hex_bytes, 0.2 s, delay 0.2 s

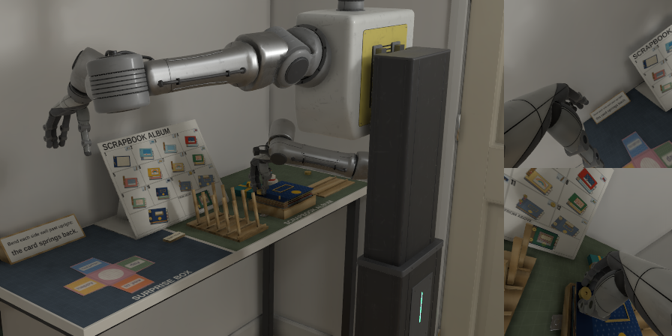R 30 692 2065, 0 100 0, -45 0 89, 25, tips 15 30 134, 26 71 134, 7 73 134, -11 44 65. L -437 428 1606, 0 100 0, 79 0 -62, 104, tips 9 10 133, 25 -112 135, 6 -113 135, -11 -113 131. Base. Camera 766, 0 29 96, 100 0 0

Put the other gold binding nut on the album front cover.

6CD88868D7F17FF697A867F17D280C80084180D80083680C8008008298068037FD800800800000800800800800800800800800800800800800800800800
